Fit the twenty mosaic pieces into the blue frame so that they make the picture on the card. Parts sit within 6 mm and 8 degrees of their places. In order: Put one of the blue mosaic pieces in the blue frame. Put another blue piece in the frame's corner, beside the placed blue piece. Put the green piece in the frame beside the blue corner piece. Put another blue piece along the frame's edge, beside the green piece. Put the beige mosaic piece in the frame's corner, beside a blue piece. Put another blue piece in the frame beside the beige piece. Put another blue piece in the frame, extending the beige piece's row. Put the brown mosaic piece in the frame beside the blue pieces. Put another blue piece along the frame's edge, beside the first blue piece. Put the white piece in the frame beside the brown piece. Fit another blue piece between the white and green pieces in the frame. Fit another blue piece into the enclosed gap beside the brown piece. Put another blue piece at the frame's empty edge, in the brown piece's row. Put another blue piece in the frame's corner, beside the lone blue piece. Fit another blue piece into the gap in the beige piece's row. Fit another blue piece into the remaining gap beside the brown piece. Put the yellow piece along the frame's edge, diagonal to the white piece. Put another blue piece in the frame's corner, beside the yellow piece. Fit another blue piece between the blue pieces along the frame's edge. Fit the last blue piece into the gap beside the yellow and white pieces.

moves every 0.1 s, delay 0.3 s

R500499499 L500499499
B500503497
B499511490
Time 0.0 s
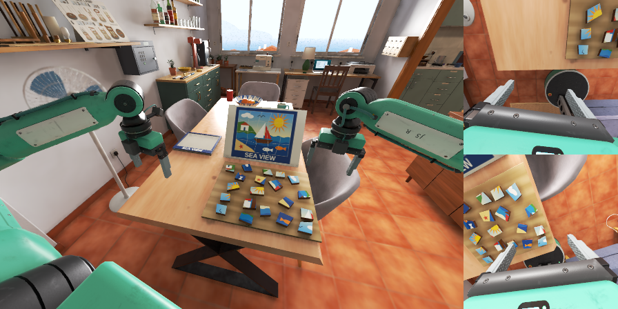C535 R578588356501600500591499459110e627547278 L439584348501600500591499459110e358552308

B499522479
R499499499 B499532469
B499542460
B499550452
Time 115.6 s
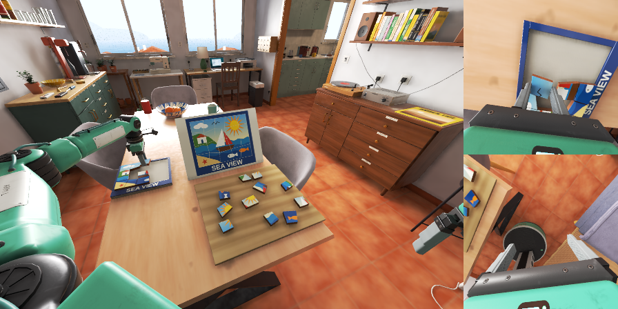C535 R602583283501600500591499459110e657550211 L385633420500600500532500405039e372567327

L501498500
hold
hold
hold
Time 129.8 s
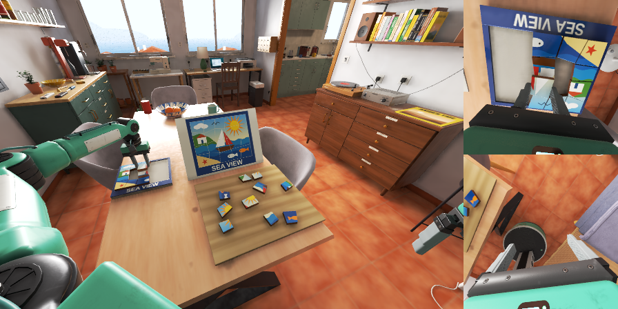C535 R602583283501600500591499459110e657551211 L386633413500600500404500472041e367566322

hold
hold
hold
hold
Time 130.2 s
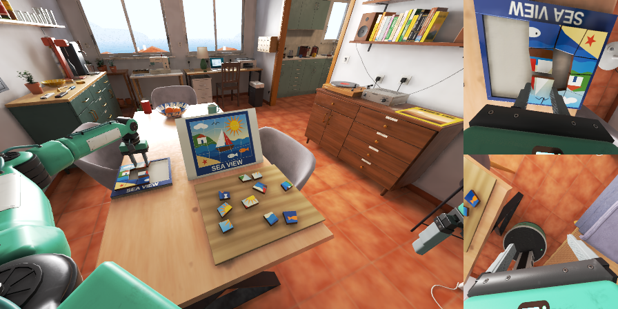C535 R602583283501600500591500459110e657551212 L384634415500600501404500472041e368567323

L502498498
hold
hold
L501498499
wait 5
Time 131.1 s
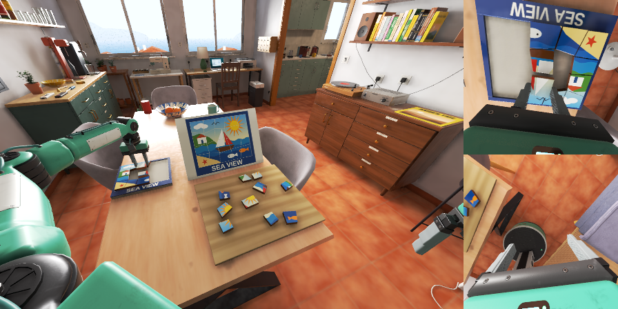C535 R602583283501600500591500459110e657551212 L384633415500600501404500472041e368567323

L500499498
L500500498
L499502498501500500500
L500503499
L500503499
L500503499
L500503499
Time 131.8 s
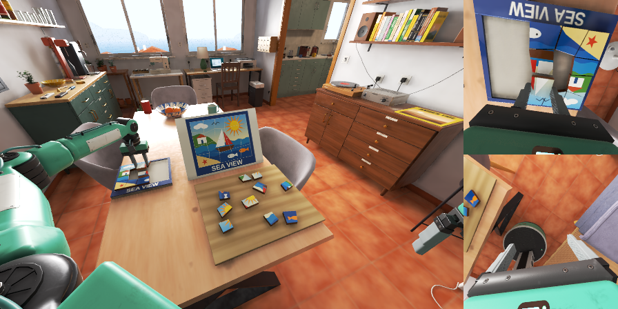C535 R602583283501600500591500459110e657551212 L384634415500600501404500472041e368567323

L501503499
L501503499
L500503499
L500503499
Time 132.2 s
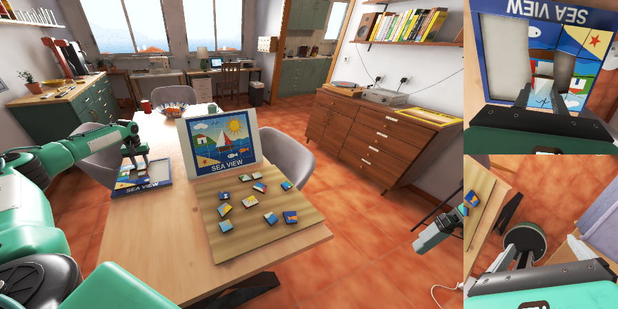C535 R602583283501600500591500459110e657551212 L384636415500600501404500472041e368567323

L501503499
L501503499
L501503499
L500502499
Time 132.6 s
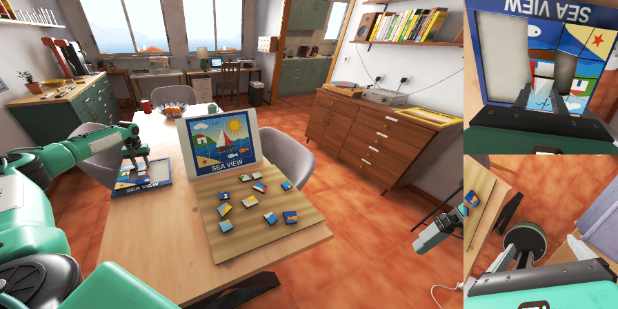C535 R602583283501600500591500459110e657551212 L384638415500600501404500472041e368568323

L500498499
hold
hold
hold
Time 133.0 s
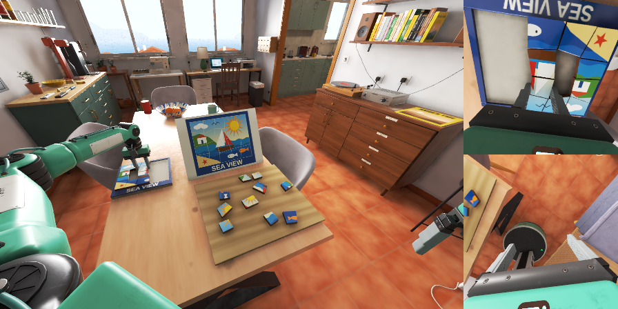C535 R602583283500600500591500459110e657551212 L384640415499600501404500472041e369568324

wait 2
L501499498500500500510
L501499498500499500508
hold
L500498499
